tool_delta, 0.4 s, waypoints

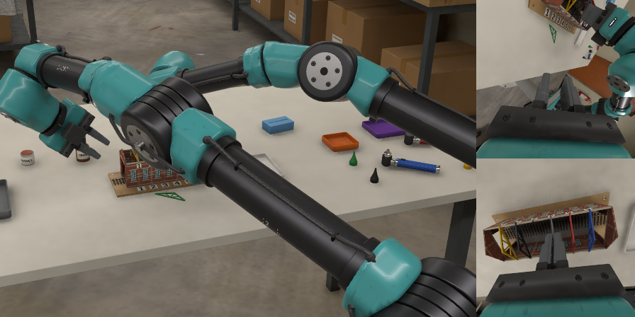R -144 700 1471, -6 98 18, 94 0 34, 1. L -273 605 1266, 64 67 37, 55 -74 39, 22. Camera 784, 1 45 90, 100 -1 0

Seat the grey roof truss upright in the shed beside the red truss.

R500500501500500500512 L500500500
